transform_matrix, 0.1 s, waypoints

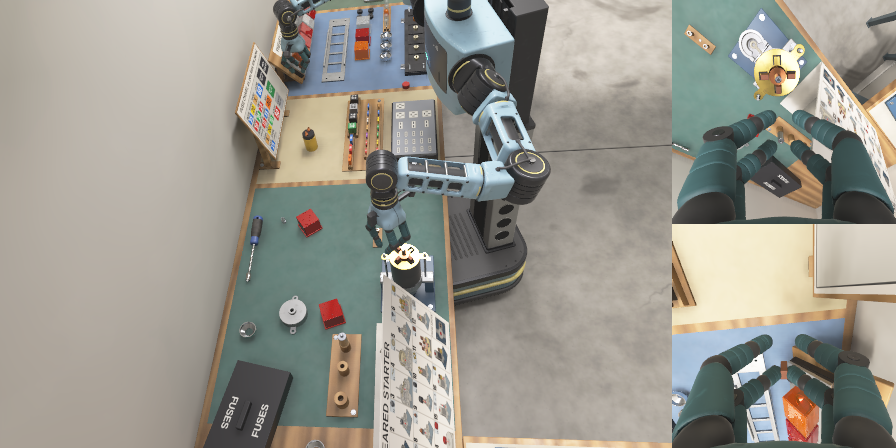R 492 -456 916, 1 0 -100, 94 -35 1, 22, tips 19 -19 131, 19 19 131, -19 9 128, -19 -9 128. L 386 493 1069, 4 14 -99, -47 88 11, 15, tips 19 16 131, 19 -16 131, -19 -15 131, -19 15 131. Base. Camera 488 1196 2124, 1 -60 -80, -97 20 -16
right matrix: 0.353 0.936 0.005 0.492 0.936 -0.353 -0.003 -0.456 -0.001 0.006 -1.000 0.916; gripper: 0.022; thumb: 0.019 -0.019 0.131; index: 0.019 0.019 0.131; middle: -0.019 0.009 0.128; ring: -0.019 -0.009 0.128
left matrix: -0.884 -0.465 0.039 0.386 -0.456 0.879 0.139 0.493 -0.099 0.105 -0.990 1.069; gripper: 0.015; thumb: 0.019 0.016 0.131; index: 0.019 -0.016 0.131; middle: -0.019 -0.015 0.131; ring: -0.019 0.015 0.131
base: 0.000 0.000 0.000

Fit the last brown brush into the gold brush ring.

right matrix: 0.464 0.886 0.004 0.477 0.886 -0.464 -0.003 -0.423 -0.001 0.005 -1.000 0.967; middle: -0.019 -0.013 0.115; ring: -0.019 0.013 0.115
left matrix: -0.884 -0.465 0.043 0.386 -0.455 0.879 0.139 0.493 -0.103 0.103 -0.989 1.069; ring: -0.019 0.016 0.131
